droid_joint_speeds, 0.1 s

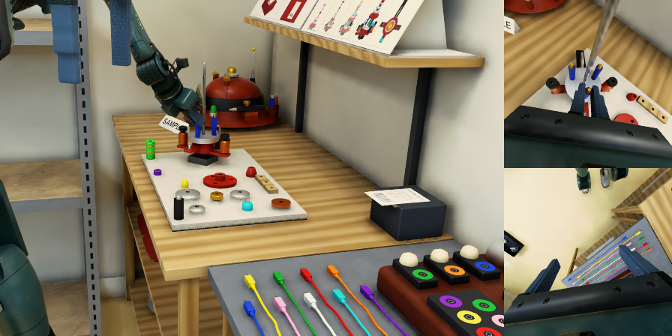R joints 116 46 -93 114 -67 97 -111, 381 -169 1176, 0 0 -100, 0 100 0, 110. L joints 22 107 -84 106 3 -37 -41, 239 684 898, 36 61 -71, 86 -51 0, 12. Torso joints 467. Base. Camera 659 -739 1273, -18 93 -32, 98 20 4

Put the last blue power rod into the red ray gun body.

[0.00, 0.00, 0.00, 0.00, 0.00, 0.00, 0.00, 0.00, 0.00, -0.01, -0.01, 0.01, -0.01, -0.03, 0.01, 0.80, 0.000, 0.000, 0.000, 0.00]
